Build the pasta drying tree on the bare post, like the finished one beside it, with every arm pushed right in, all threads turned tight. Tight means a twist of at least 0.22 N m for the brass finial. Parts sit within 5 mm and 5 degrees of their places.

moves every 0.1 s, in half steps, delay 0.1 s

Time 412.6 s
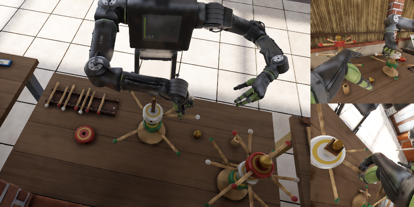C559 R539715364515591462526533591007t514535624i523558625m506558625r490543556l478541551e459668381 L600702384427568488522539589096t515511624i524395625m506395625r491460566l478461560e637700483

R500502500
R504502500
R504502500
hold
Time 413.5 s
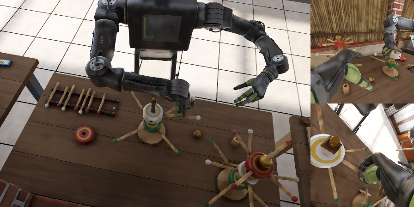C559 R540715364515592462526533591007t514535624i524558625m506558625r490543556l478541551e460668381 L599702384427568489522539589096t515511624i524395625m506395625r491460566l478461560e637700483

R500498500
R502498499
R506496499500498500500
R506496499
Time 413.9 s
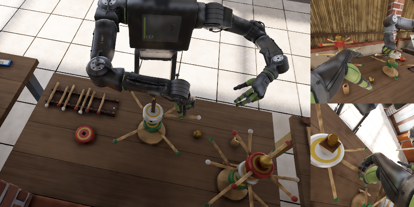C559 R540715364515592462525533591007t514535624i524558626m506558625r490543556l478541551e460668381 L599702384427568488522539589096t515511624i524395625m506395625r491460566l478461560e637700483

hold
hold
R498500501
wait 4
R495500502
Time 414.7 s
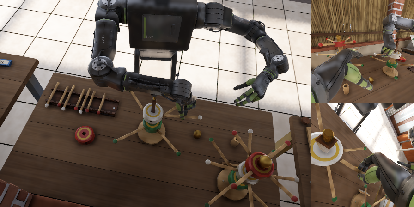C559 R541715364515592463525533591007t514535624i524558626m506558625r490543556l478541551e462668381 L600702384427568488522539589096t515511624i524395625m506395625r491460566l478461560e637700483

R493500503
R491498504
R491498504
R490498502
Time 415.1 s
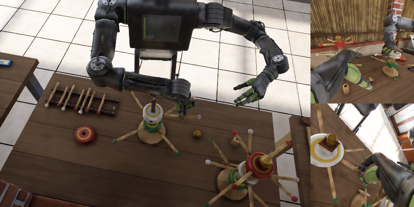C559 R540715364515592463525533591007t514535624i524558626m506558625r490543556l478541551e461668381 L599702384427568488522539589096t515511624i524395625m506395625r491460566l478461560e637700483

R492498501
R493498503
R493498503
R492498501
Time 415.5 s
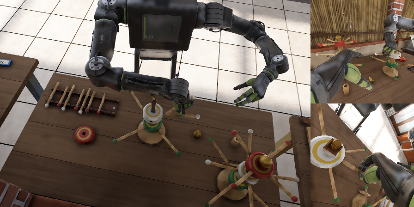C559 R539714365515592463525533591007t514535624i524558626m506558625r490543556l478541551e459668381 L600702384427568488522539589096t515511624i524395625m506395625r491460566l478461560e637700483

hold
hold
hold
R498502501
R504502500
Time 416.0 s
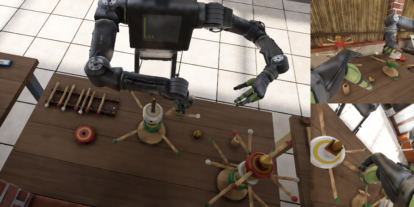C559 R539714365515591463525533591007t514535624i524558626m506558625r490543556l478541551e459668381 L600702384427568488522539589096t515511624i524395625m506395625r491460566l478461560e637700483

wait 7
R498500501t501506498i499497499m500497499
R496500502t499500500i500499500m500499500
Rt500498500i500502500m500502500
Rt500496500i500505500m500504500
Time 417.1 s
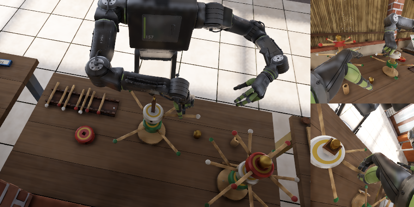C559 R539714365515592463525533591009t514534625i524558626m506558626r490543556l478541551e460668381 L599702384427568488522539589096t515511624i524395625m506395625r491460566l478461560e637700483

R496500500t500496500i500506500m500506500r500499502l500499501
Rr501496503l501498505
Rt501498500i500502500m500502500r500499505l500499504
Rr500499504l500499503
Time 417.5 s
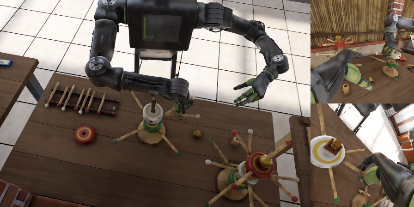C559 R539714364515592463525533591019t514530625i524564626m506564626r490540558l478540554e459668381 L599702384427568488522539589096t515511624i524395625m506395625r491460566l478461560e637700483

Rr500501505l501499504
Rl501499504
Rr500501503
Rr500500502
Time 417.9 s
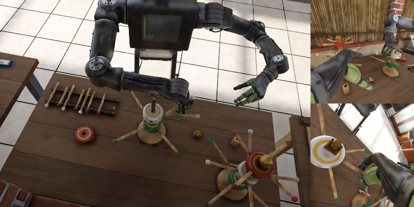C559 R539714364515592463525533591020t515530624i524564626m506564625r490541564l479539558e459668381 L599702384427568488522539589096t515511624i524395625m506395625r491460566l478461560e637700483

Rt500495500i500505500m500505500l500500501 Lt500495501i500507501m500506500
R497496503r500499501 L493502494499500503500t500489501i500514501m500512500
R496488506r500499501 L484504483498498505500t500487500i500513500m500512500
R491476515e495478498 L468508464495498509500t500489500i500510500m500512500
R487466524501502502500t500506500i500494500m500495500 L454512448494498511500t500490500i500511500m500512500
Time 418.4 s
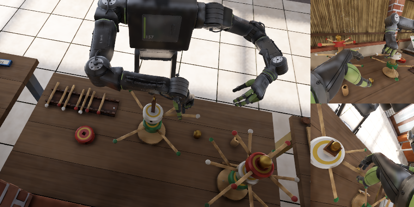C559 R539713365515592463525533591029t515525624i524569626m506569626r490540566l478539559e459667381 L598702382426566488521540589078t515500625i524408626m506406625r491460566l478461560e637700481

R475464536503508503500 L447516436497496508500t500487500i500512500m500512500e519492450
R461468551505512502500t500506500i500494500m500494500 L443518434502496499500t500488500i500511500m500512500
R442476561510518502500t500503499i499498499m500498499 L446520443508496488500t500490500i500512500m500512500
R428486568513524505500t500507498i499496499m500497499r500500499l500501499 L454520457511496480500t500491500i500505500m500510500
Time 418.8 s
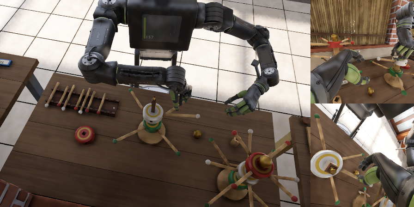C559 R534706373512592464529532590018t515530625i524563626m506564626r490540566l478539559e453663381 L587706369423562486518542589050t515486625i524422626m506420625r491460566l478461560e641698470

R415496569514532507500t500502499i500498499r499500500l501500500 L465518472513498476500t500492500i500506500m500505500
R405504565516536506500t500505499i500496499m500497499r500500499l501500499e401502528 L477514484515498475500t500497500m500503500e530394445
R396514552518538505500t501508498i499495499m500496499r500500497l501500497 L486510493514498478500t500501500i500502500m500501500e519404456
R391522541518540505500t501509497m500496498 L490508498512498479500t500496499i500504499m500504499r500500499l500500499
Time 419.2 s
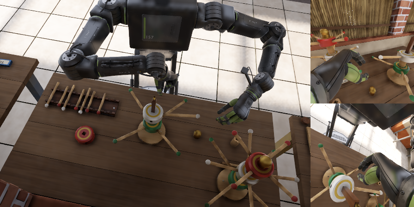C559 R516704388501596472548525584010t515535623i524560624m506561624r490540565l479539559e434663386 L580710362434575492522530593032t515477625i524430626m506429625r491460566l478461560e648679457

R392532529518542505500t500495502i500503501m500502501r500500502l500500502 L493506499511500480500t500498500i500501500m500501500r499500500l501500500
R393540520517542503500t499491503r500500502l500500502 L493506499513500481500
R396546512516540501500r500500502 L492510501518500476500r500500501
R400548506515538500500r500500501l500500501e408518597 L493510503518500472500i500499500m500499500
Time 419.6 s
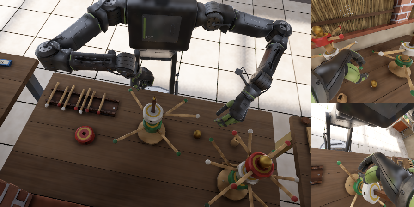C559 R492711395491599486572516568009t515536624i523559625m506560625r490540565l479539559e409668400 L579712362446584500526517595029t515476624i524432626m506432625r490460566l479461559e649676451

R399552504514538496500e420508605 L493510503521500469500
R399558504513540494500 L494512505525500464500
R398562507510542493500 L493512508527500459500
R399562509508542490500 L495512509528502456500
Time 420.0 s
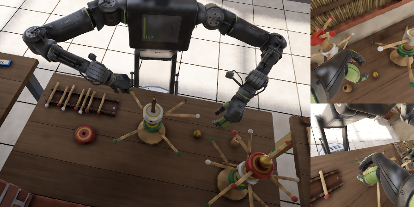C559 R469723397492600499589508545014t515532625i523561625m506561625r490540566l479539560e391671424 L578715363467593514527495596030t515476625i524431626m506431625r490460566l479461560e644686440

R397566514505542487500 L496514511531502453500
R396568519501542484500 L496512511530500451500
R399568524499542483500 L496510506527498453500e450498415
R407566527497540484500 L496508502524498456500e460478426
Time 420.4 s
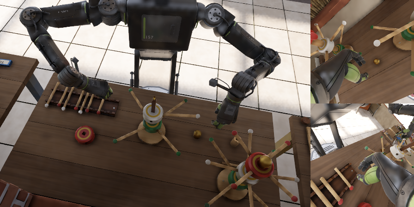C559 R447737401503600505599497514014t515532625i523561625m506561625r490540566l479539560e382668450 L578718366500594535520466592030t515476625i524431626m506431625r490460566l479461560e635691421

R421558529495536485500 L495508498515500465500e467472442
R434548528493530485500 L491510495507500473500e474478457
R456530520494520492500 L489520496501500484500e487482475
R478516510497510497500 L488528499499500494500e495488489
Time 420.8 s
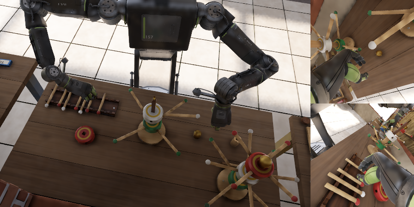C559 R429750407516599499598484486014t515532625i523561625m506561625r490540566l479539560e382661464 L577720366524585546507451587030t515476625i524431626m506431625r490460566l479461560e627686408

R493506503 L488534503e501492497
L487536506500500500500e498494496
R501500502 L487534506e497502497
L489528505e498508501
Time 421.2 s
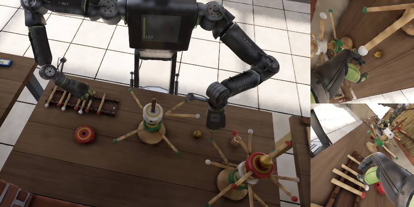C559 R426752408517599497597483482014t515532625i523561625m506561625r490540566l479539560e382661465 L575727366527584546505451587030t515476625i524431626m506431625r490460566l479461560e626684406

L493520503
L496512502
hold
hold
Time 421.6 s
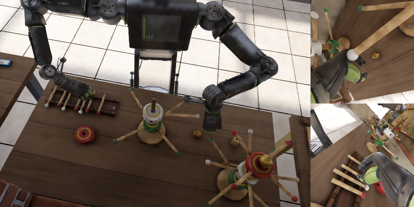C559 R426752408517599497597483482014t515532625i523561625m506561625r490540566l479539560e382660466 L573732366527585546506451587030t515476625i524431626m506431625r490460566l479461560e626685406

hold
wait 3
R503500501
R504500500 L502500504
R504500500
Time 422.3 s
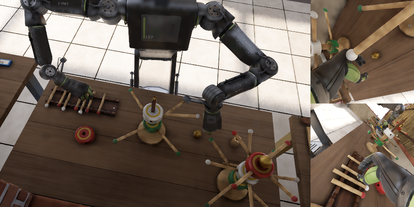C559 R427752408517599497597483482014t515532625i523561625m506561625r490540566l479539560e382660465 L573732366527585546506451587030t515476625i524431626m506431625r490460566l479461560e626685406

hold
hold
L496498502
L491494504
L484494507
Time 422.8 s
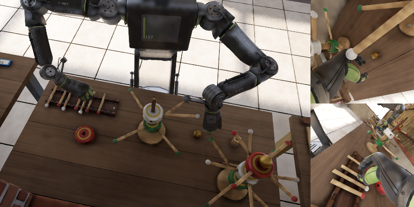C559 R427752408517599497597483482014t515532625i523561625m506561625r490540566l479539560e382661465 L573732367527585546505451587030t515476625i524431626m506431625r490460566l479461560e626685406

L479496507
L478500505
L477504504
L479508503
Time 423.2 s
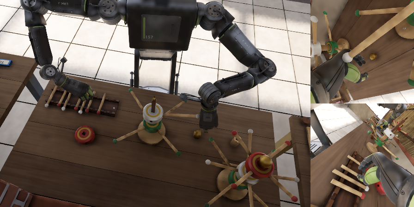C559 R427752408517599497597483482014t515532625i523561625m506561625r490540566l479539560e382661465 L568731368527585546506451587030t515476625i524431626m506431625r490460566l479461560e623686404

L476510504
L472508506e482500484
L470508507e483494481
L470508507e480496480
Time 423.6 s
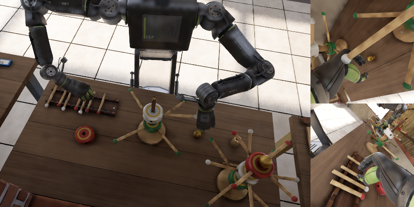C559 R427752408517599497597483482014t515532625i523561625m506561625r490540566l479539560e382660465 L565732368524585547505451587030t515476625i524431626m506431625r490460566l479461560e622687403

L472510506e480496480
L476506504e481496482
L482504504
L486504504
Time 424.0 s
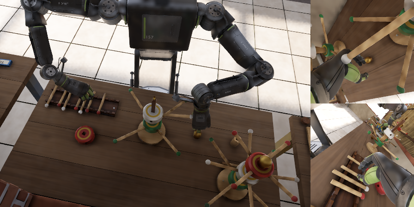C559 R427752408517599497597483482014t515532625i523561625m506561625r490540566l479539560e382661465 L561733369523585547505451587030t515476625i524431626m506431625r490460566l479461560e620686401

hold
L486502504499506492500
hold
hold
hold
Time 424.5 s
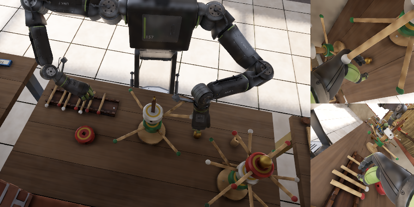C559 R427752408517599497597483482014t515532625i523561625m506561625r490540566l479539560e382661465 L561734369522586547505451587030t515476625i524431626m506431625r490460566l479461560e620686401

R493504503 L492502506
R486508504 L495500504
R476514504 L506494499
R472520506 L515488495
R480524505 L520470482
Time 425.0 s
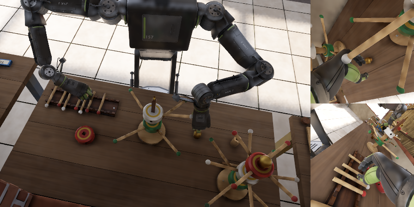C559 R424753409517599497597483482014t515532625i523561625m506561625r490540566l479539560e382661465 L561733369523585546506451587030t515476625i524431626m506431625r490460566l479461560e620685401

R490528502 L523452470496502500500
R498528501500500500500 L523448459486502508500
R501524502 L523454454477502517500
R500518500 L528468454467504528500
